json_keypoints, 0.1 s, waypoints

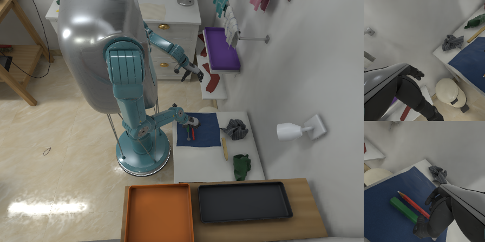R 329 -143 29, 0 0 -100, 98 -20 0, 19, tips 17 23 107, 17 71 108, 7 43 74. L 384 101 193, 0 0 -100, -98 18 0, 96, tips 15 12 123, 21 -106 124, 4 -106 125. Base. Camera 58 -667 1079, 19 48 -86, 97 -24 8
{"right": {"points": [328.8, -143.4, 148.8, 309.9, -139.6, 28.8, 348.3, -147.4, 28.9], "thumb": [16.9, 22.9, 106.6], "index": [16.8, 70.9, 107.9], "middle": [6.5, 43.4, 74.2]}, "left": {"points": [383.9, 101.9, 313.1, 327.1, 111.8, 193.0, 441.2, 91.2, 193.3], "thumb": [15.2, 12.0, 123.1], "index": [21.2, -105.6, 124.2], "middle": [4.1, -106.2, 125.3]}, "base": [0.0, 0.0, 0.000]}

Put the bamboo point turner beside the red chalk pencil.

{"right": {"points": [350.9, -168.2, 161.6, 331.7, -164.5, 41.6, 370.6, -172.3, 41.7], "thumb": [16.8, 22.6, 106.6], "index": [16.7, 71.3, 107.9], "middle": [6.6, 43.6, 74.0]}, "left": {"points": [383.9, 102.0, 313.1, 327.1, 111.9, 193.0, 441.2, 91.2, 193.3], "middle": [4.1, -106.1, 125.3]}, "base": [0.1, -0.3, 0.000]}
